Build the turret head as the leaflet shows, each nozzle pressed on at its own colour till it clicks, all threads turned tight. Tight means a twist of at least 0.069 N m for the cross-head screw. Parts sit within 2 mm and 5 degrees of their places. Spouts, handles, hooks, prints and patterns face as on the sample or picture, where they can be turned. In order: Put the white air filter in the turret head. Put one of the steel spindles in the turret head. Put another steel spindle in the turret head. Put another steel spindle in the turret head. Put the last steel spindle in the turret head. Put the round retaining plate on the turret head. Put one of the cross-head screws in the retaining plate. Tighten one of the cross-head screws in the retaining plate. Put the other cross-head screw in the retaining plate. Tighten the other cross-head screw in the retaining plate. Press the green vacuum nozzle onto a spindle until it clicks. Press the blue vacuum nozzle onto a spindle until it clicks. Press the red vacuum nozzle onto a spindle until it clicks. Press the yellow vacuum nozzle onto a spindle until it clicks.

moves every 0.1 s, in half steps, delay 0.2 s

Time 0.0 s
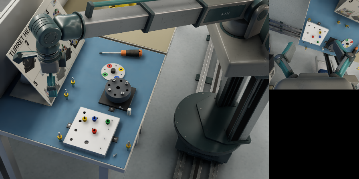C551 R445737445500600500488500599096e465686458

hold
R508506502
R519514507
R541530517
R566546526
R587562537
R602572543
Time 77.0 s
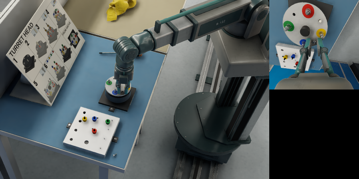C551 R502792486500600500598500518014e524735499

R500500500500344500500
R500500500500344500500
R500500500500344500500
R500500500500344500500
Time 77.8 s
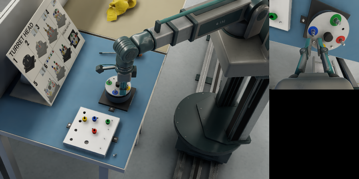C551 R502792486500600500473500596014e524735499

R500500500500344500500
R500500500500344500500
R500500500500344500500
R500500500500344500500
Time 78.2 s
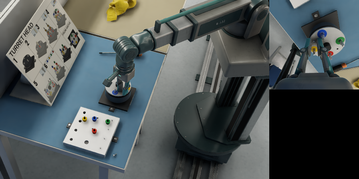C551 R502792486500600500410500545014e524735499

R500500500500344500500
R500500500500344500500
R500500500500344500500
R500500500500344500500
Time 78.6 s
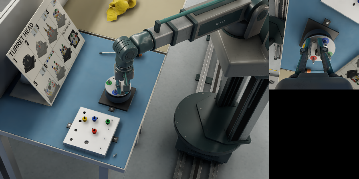C551 R502792486500600500407500464014e523735499

R500500500500344500500
R500500500499344502500
R500500500499344502500
R500500500500352500500
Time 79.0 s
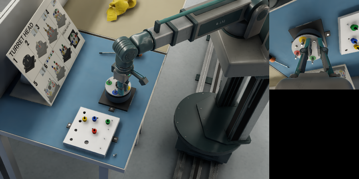C551 R502792486500600500464500407014e523735499

R500502500500388500500
R500502500500430500500
hold
hold
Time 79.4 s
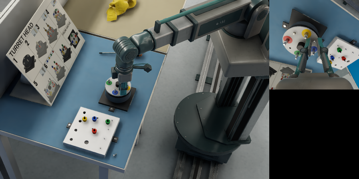C551 R502792486500600500529500404014e523736499

hold
R500500500500498500491
hold
R500500500500500500500
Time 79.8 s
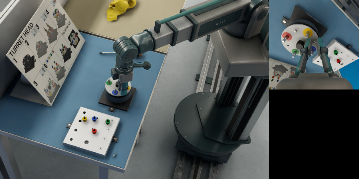C551 R502792486500600500535500406014e524736499

hold
hold
hold
hold
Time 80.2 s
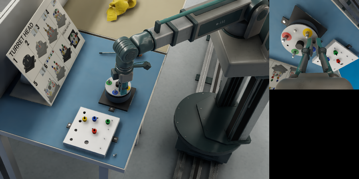C551 R502792486500600500535500406007e524736499

hold
R499500502500546500500
R499500502500592500500
R499500502500632500500
R500500500500648500500
